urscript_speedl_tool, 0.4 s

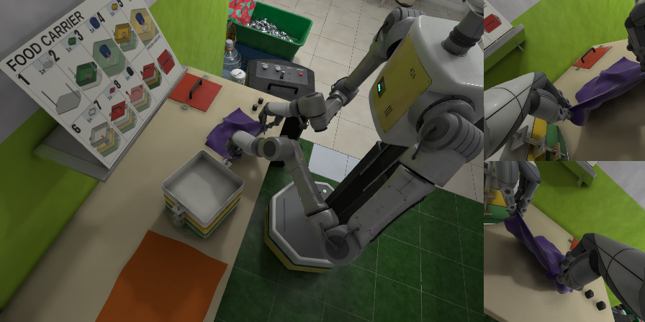R 217 893 772, -23 97 6, -94 -24 26, 0, tips 16 38 134, 26 53 135, 6 52 135, -11 51 132. L 98 876 622, -18 97 14, 76 23 -60, 0, tips 17 -42 136, 25 -55 136, 6 -51 135, -11 -51 131. Base. Camera 1817, 11 83 54, 99 -14 0

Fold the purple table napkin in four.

speedl(in_tool([0.014, -0.030, 0.018, 0.04, -0.01, 0.01]), a=5) # right
rq_move(255) # right
set_thumb([0.000, 0.000, 0.000]) # right
set_index([0.000, 0.000, 0.000]) # right
set_middle([0.000, 0.000, 0.000]) # right
set_ring([0.000, 0.000, 0.000]) # right
speedl(in_tool([-0.002, 0.034, 0.019, -0.02, 0.00, 0.01]), a=5) # left
rq_move(255) # left
set_thumb([0.000, 0.000, 0.000]) # left
set_index([0.000, 0.000, 0.000]) # left
set_middle([0.000, 0.000, 0.000]) # left
set_ring([0.000, 0.000, 0.000]) # left
set_base([0.000, 0.000, 0.000])
